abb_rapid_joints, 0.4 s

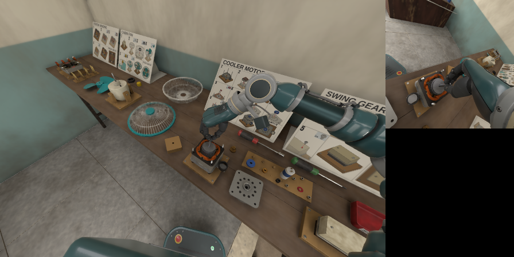R joints 87 43 -82 112 111 -65 -35, 425 6 182, -1 1 -100, -18 98 1, 0, tips 16 39 124, 23 50 124, 6 55 125, -10 40 61, -21 39 55. Torso joints 649. Base. Camera 130 13 567, 63 13 -76, 20 -98 0
MoveAbsJ [87.2,42.9,-81.7,111.6,111.2,-65.3,-35.3], vmax, fine, tool0;
g_MoveTo 0.0;
Set_thumb [15.8,38.7,123.8];
Set_index [23.1,50.3,123.9];
Set_middle [6.3,54.9,125.4];
Set_ring [-10.0,40.1,61.2];
Set_little [-20.7,39.4,54.9];
Set_torso [649.5];
Set_base [0.0,0.0,0.0];

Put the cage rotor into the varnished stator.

MoveAbsJ [87.2,43.1,-81.8,113.6,110.4,-64.6,-33.6], vmax, fine, tool0;
Set_thumb [15.6,45.8,121.8];
Set_index [22.9,49.6,123.6];
Set_middle [5.7,49.7,122.5];
Set_ring [-10.0,40.6,58.3];
Set_little [-20.8,39.7,52.4];
Set_base [0.0,-0.1,0.0];
